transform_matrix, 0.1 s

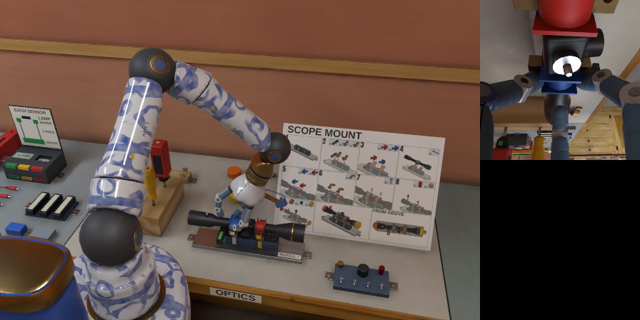R 385 -141 99, -3 44 -90, -88 41 24, 37, tips 0 -26 146, 23 13 146, -23 13 146. Base. Camera -491 -384 915, 80 19 -57, 22 -98 -3
matrix: -0.476 -0.879 -0.035 0.385 -0.795 0.413 0.444 -0.141 -0.376 0.239 -0.895 0.099; gripper: 0.037; thumb: 0.000 -0.026 0.146; index: 0.023 0.013 0.146; middle: -0.023 0.013 0.146
base: 0.000 0.000 0.000

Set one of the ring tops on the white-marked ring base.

matrix: -0.476 -0.879 -0.035 0.385 -0.796 0.413 0.442 -0.142 -0.374 0.239 -0.896 0.100; middle: -0.022 0.013 0.146
